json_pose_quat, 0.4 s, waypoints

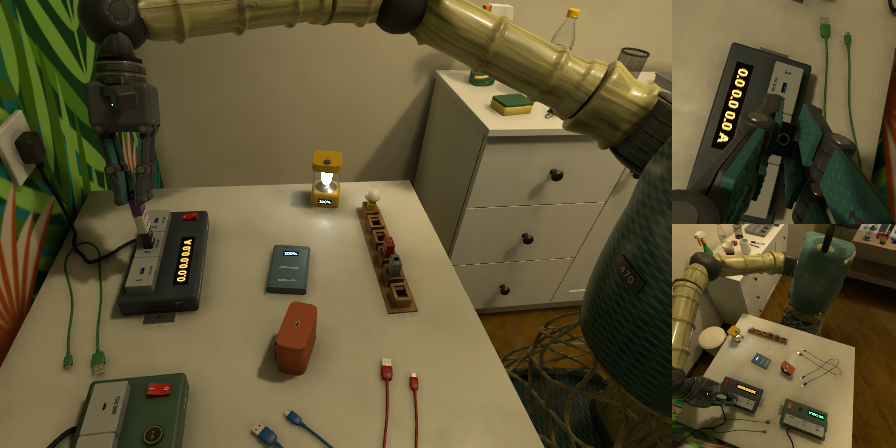R 931 -80 150, -5 45 -89, 99 12 1, 13. Base. Camera 673 436 517, -6 -78 -63, -100 2 6
{"arm": {"position": [0.931, -0.080, 0.150], "rotation": [0.173, -0.646, -0.727, -0.158], "gripper": 0.013}, "base": [0.000, 0.000, 0.000]}

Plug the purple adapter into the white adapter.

{"arm": {"position": [0.931, -0.080, 0.151], "rotation": [0.175, -0.641, -0.729, -0.161], "gripper": 0.049}, "base": [0.001, 0.000, 0.000]}
